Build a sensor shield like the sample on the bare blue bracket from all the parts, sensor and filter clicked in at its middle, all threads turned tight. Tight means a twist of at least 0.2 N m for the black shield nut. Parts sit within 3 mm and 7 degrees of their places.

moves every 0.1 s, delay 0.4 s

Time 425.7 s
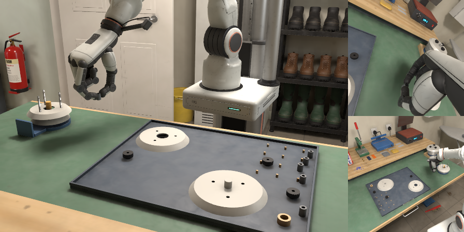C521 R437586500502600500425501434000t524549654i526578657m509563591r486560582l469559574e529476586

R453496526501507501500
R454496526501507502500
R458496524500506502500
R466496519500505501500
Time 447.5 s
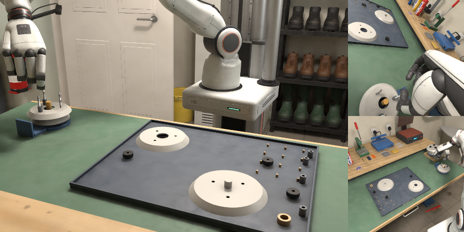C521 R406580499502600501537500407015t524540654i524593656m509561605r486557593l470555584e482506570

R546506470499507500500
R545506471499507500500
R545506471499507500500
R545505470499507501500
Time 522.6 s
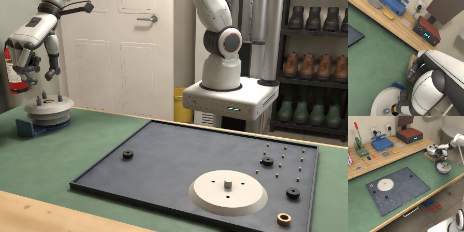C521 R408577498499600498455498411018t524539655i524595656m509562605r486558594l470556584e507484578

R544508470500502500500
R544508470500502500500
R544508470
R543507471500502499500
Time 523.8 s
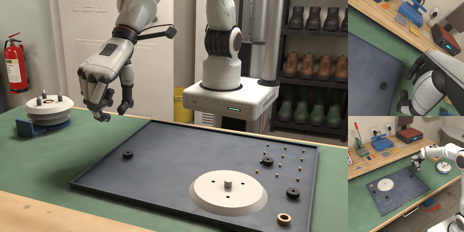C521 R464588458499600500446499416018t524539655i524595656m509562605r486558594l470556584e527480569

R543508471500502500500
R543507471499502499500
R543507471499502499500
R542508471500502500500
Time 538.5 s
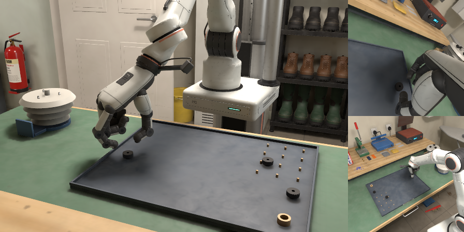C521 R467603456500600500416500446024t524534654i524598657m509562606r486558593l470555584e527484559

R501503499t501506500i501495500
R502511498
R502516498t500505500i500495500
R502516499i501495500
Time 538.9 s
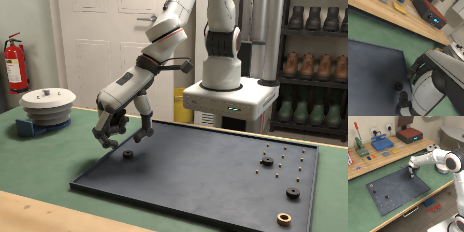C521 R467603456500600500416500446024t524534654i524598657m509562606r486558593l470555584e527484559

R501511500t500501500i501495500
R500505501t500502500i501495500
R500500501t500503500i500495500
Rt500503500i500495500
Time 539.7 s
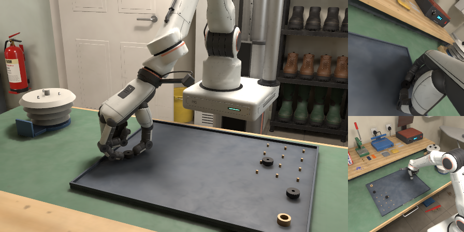C521 R468611455500600500416500446010t524543655i525586657m509562606r486558593l470555584e526487555

hold
Rt501505499i501495499m500500495r500500496l501501496
Rm500500495r500500496l501501496
R499499501t500505499r500500496
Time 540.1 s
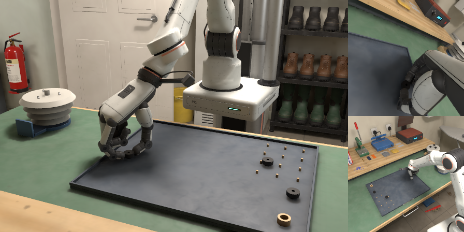C521 R468611455500600500416500446009t524543654i525585656m509562604r486557592l470556583e526487555

Rm500500496r499501496l500501497
Rm500500496r499501496l500501497
hold
Rm500500496r500501496l500501497
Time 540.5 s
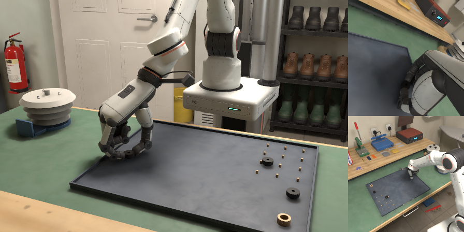C521 R468611455500600500416500446008t525544654i526585657m509561597r486557587l471557578e526487555

R500497502
R498486503m500501497l500501498
R494475507m500502498r500502498l500501499
R482472518500501500500
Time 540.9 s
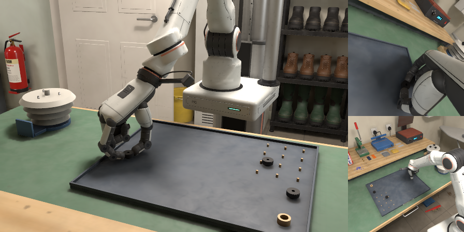C521 R467611455500600500416500446008t524544654i526585657m509561593r486558583l470558575e526487555

R469477530
R462482536
R461484538500501499500
R461485538
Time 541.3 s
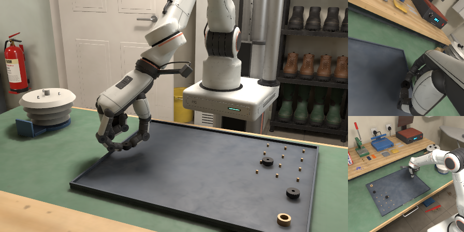C521 R464603459499600500415500447009t524544654i526585657m509563589r486560580l469559572e527484561

R460484538
R461485538501501501500
R461485538
R461485538
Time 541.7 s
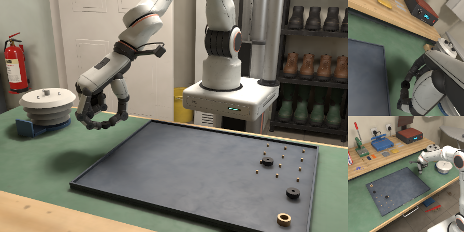C521 R447596474501600500415500448009t524544654i526585657m509563589r486560580l469559572e524480570

R461484539500502500500
R461484538
R461485537
R461486538501501501500
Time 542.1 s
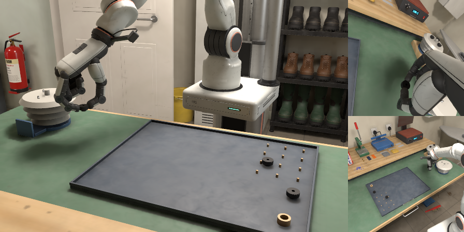C521 R430590490500600500414500448009t524544654i526585657m509563589r486560580l469559572e522479577

R462486538
R462489538
R464494535500501500500
R471503529
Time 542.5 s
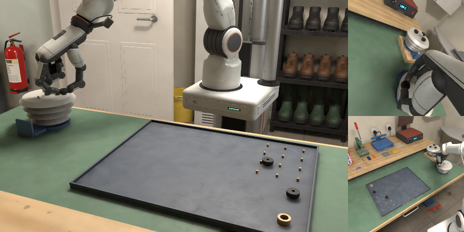C521 R413583506501600500414501450009t524544654i526585657m509563589r486560580l469559572e518479581

R481508520
R491507510
hold
hold
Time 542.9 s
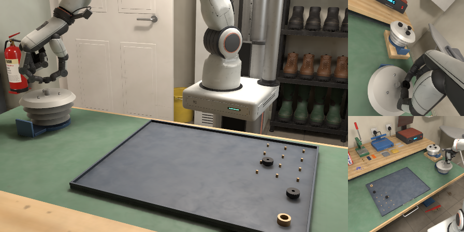C521 R398581521501600500413501451009t524544654i526585657m509563589r486560580l469559572e511481583

hold
hold
hold
hold
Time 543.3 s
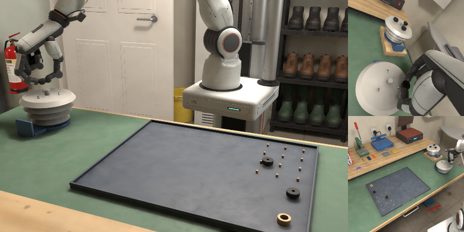C521 R395583523501600500413501451009t524544654i526585657m509563589r486560580l469559572e510482583

R502499500
hold
R501499500
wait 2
R501500500
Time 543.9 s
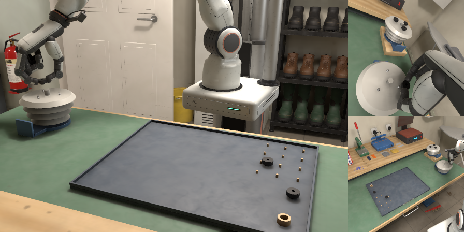C521 R396583523501600500413501451009t524544654i526585657m509563589r486560580l469559572e510482583

R501501499
R502503499500500501500
R502503499
R501503499
R501503499
R501503499500500501500
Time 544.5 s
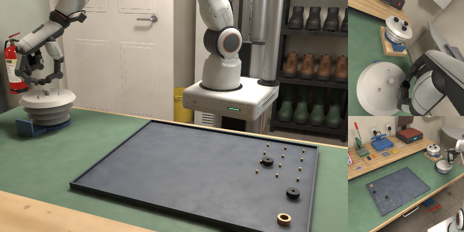C521 R396584523500600500413500451009t524544654i526585657m509563589r486560580l469559572e510482583

R501503500
R501503501
R501504501
R501503500
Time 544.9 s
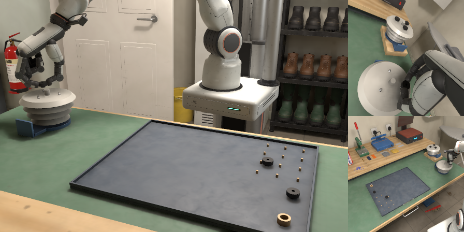C521 R396586522500600500413500451009t524544654i526585657m509563589r486560580l469559572e509482583

R501503500
R501502501
R501499501
hold
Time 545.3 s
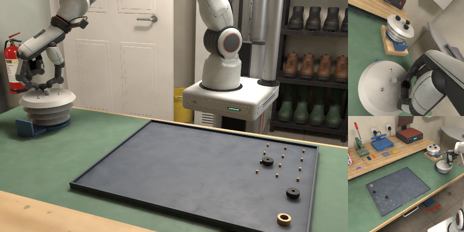C521 R396588522499600500413499451009t524544654i526585657m509563589r486560580l469559572e509482582

hold
hold
hold
hold
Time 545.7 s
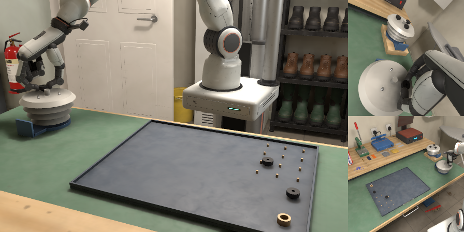C521 R396588522499600500413499451009t524544654i526585657m509563589r486560580l469559572e509482582

Rt501505498i501495498
Rt500499499i500501499m500500502r500499502l500499502
Rt500495500i500505500m500500504r500499503l500499503
Rt497496500i503504500m500499504r500499504
Rt492498500i508501500m500499504r500500503l501500503
Rt487503500i512497500m500500503r500500503
Rt486506500i512494500m500500503l501500502
Rt492507500i507494500r500499502
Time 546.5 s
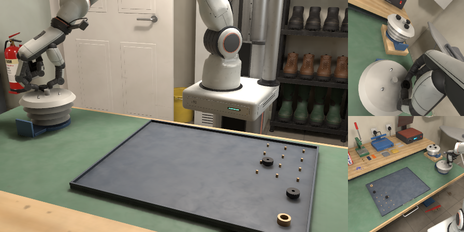C521 R396588522499600500413499451014t524540654i526588657m509563593r486559583l469558575e509482582

Rt499507500i501494499m500500502l500499501
Rt504508499i496493498l500499501
Rt505507499i495493498r500500501
Rt505504499m500500501l501500501
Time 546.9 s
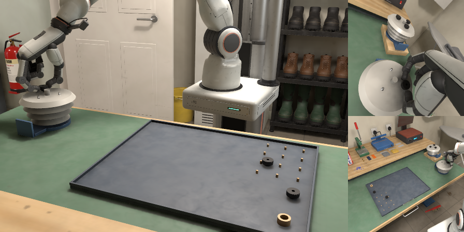C521 R396588522499600500413499451006t508545654i540583657m509562596r486559586l469558577e509482582

Rt506502499i496496498r500500501
Rt507502499i495497498
Rt508502499i494497498r500500501
Rt509502498i494497497
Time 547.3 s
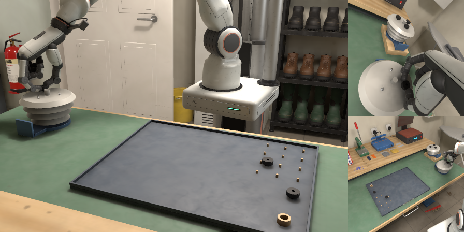C521 R396588522499600500413499451000t511550654i538580657m509563598r486558587l469557579e509482582

Rt510503498i494497497m500500501l500500501
Rt510504497i494496497
Rt508505498
Rt507505498i498495498
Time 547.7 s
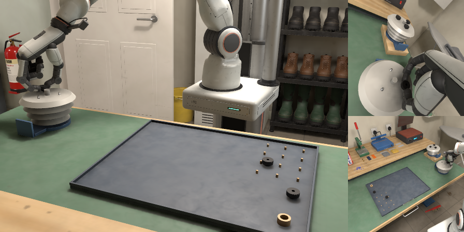C521 R396588522499600500413499451005t516546655i533583658m509563598r486558588l470557579e509482582

Rt503498500i498502500
Rt503496500i499505500
Rt500496500
Rt494498500i505502500
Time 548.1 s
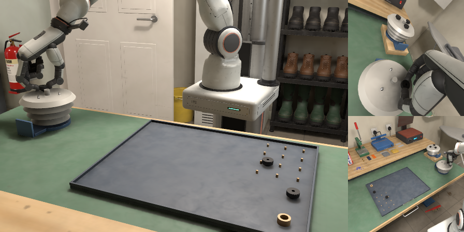C521 R396588522499600500413499451008t524544655i526585657m509563599r486558588l469557580e509482582

Rt487501500i511498500
Rt484505500i514495500
Rt488507499i511493499
Rt496507499i504493499
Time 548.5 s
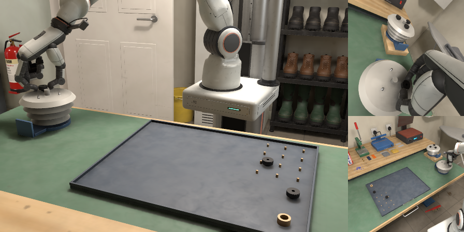C521 R396588522499600500413499451015t524540655i526589657m509563599r486558588l469557580e509482582

Rt502507499i498493498
Rt505508499i495493498
Rt506505500
Rt505503499i496496498
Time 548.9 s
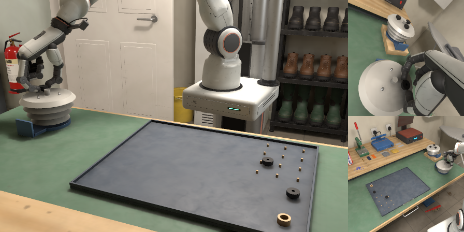C521 R396588522499600500413499451005t508546654i541582657m509563599r486558588l469557580e509482582

Rt506502499i495496498
Rt507502499i494497498
Rt509502498i494497497
Rt510503498i494497498
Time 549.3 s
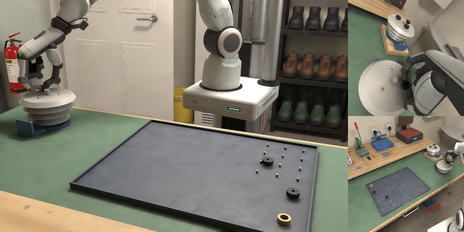C521 R396588522499600500413499451001t511549655i538580657m509563599r486558588l469557580e509482582

Rt510503498i494496498
Rt509505498i495495498
Rt508506498
Rt504500499i498501499
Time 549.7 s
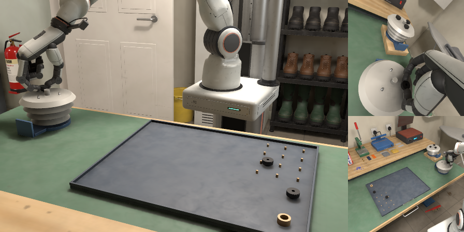C521 R396588522499600500413499451006t517545655i531584657m509563599r486558588l469557580e509482582

Rt503497499i499504499
Rt501496499i499505499
Rt497497500i503503500
Rt490500500i509500500
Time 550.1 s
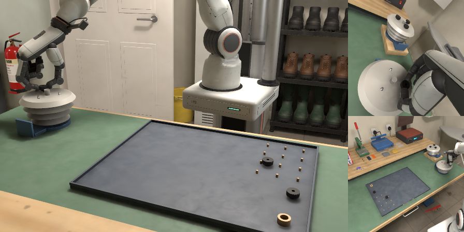C521 R396588522499600500413499451009t524543655i525585658m509563599r486558588l469557580e509482582

Rt485504500i514496500
Rt486506500i513493500
Rt493507500i507493500
Rt500507500i500493499
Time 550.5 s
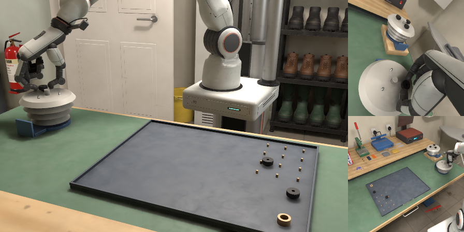C521 R396588522499600500413499451015t521540654i529589657m509563599r486558588l469557580e509482582

Rt504508499i495492498
Rt506506499
Ri495495498
Rt506503499
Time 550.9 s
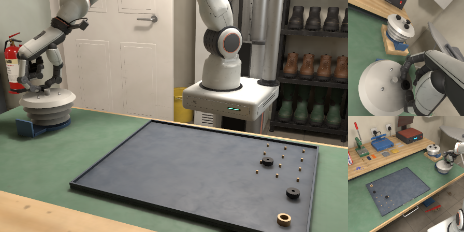C521 R396588522499600500413499451003t509547654i541581657m509563599r486558588l469557580e509482582

Rt507503498i495496497
Rt509502498i494497497
Rt510502498i493497497
Rt510503498i493496497
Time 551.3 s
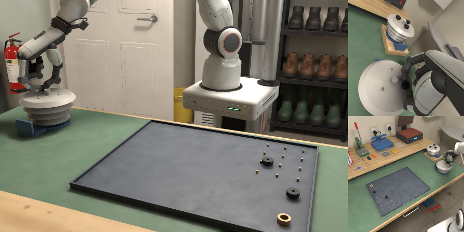C521 R396588522499600500413499451001t511549655i537581658m509563599r486558588l469557580e509482582

Rt510505498i494495497
Rt508505497
Rt505500499i498500499
Rt502498500i499502500
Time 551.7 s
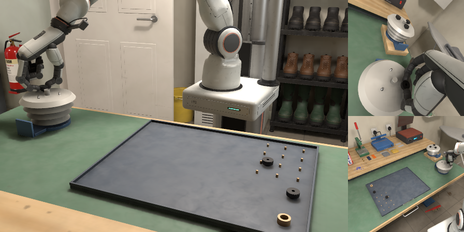C521 R396588522499600500413499451007t519545655i530584658m509563599r486558588l469557580e509482582

Rt501496500i499504500
Rt499496500i501503500
Rt493498500i506501500
Rt487502500i512498500
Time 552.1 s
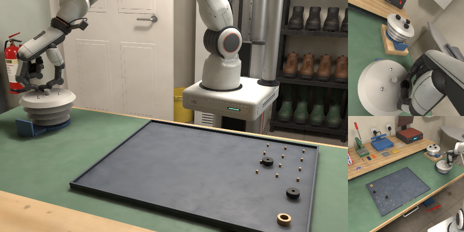C521 R396588522499600500413499451010t525543655i525586657m509563599r486558588l469557580e509482582

Rt485506500i514494500
Rt490507499i510494499
Rt497507499i503493498
Rt503508499i497493498
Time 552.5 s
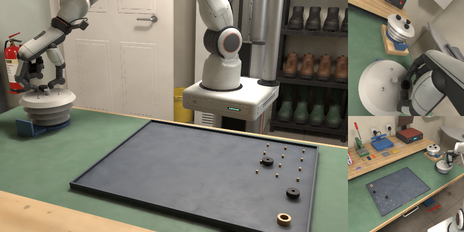C521 R396588522499600500413499451014t518540655i531589658m509563599r486558588l469557580e509482582

Rt505508499i495492498
Rt505505500i495494499
Rt506503499i496495498
Rt507502498i495496497
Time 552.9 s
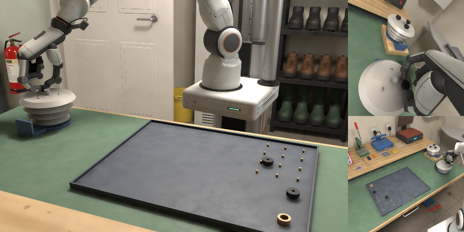C521 R396588522499600500413499451002t510548654i540581656m509563599r486558588l469557580e509482582

Rt508502498i494496497
Rt509503498i493497497
Rt509503498i493496497
Rt509504498i494496497
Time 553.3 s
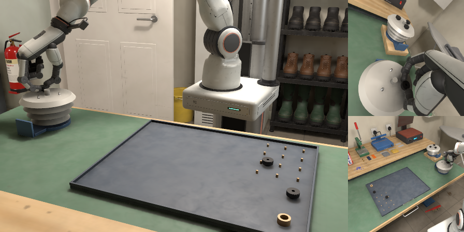C521 R396588522499600500413499451002t512548655i537581658m509563599r486558588l469557580e509482582

Rt508505498i495495498
Rt507505498
Rt503498500i498501500
Rt502496500i500504500
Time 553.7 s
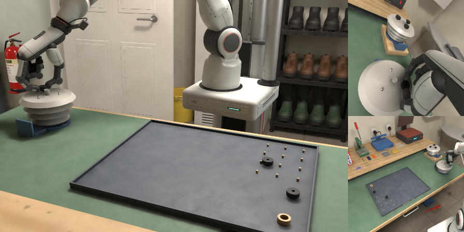C521 R396588522499600500413499451007t521545655i528584657m509563599r486558588l469557580e509482582

Rt500495499
Rt495497499i504503499
Rt489500500i510499499
Rt485505500i514496499
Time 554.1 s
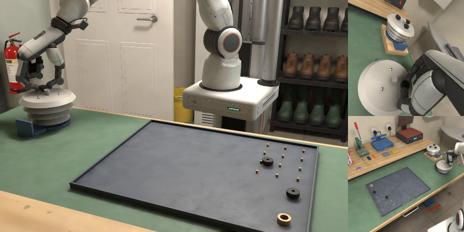C521 R396588522499600500413499451011t526542655i525586658m509563599r486558588l469557580e509482582

Rt487506500i512494500
Rt494507500i505494500
Rt501507500i499493499
Rt505508499i495492498
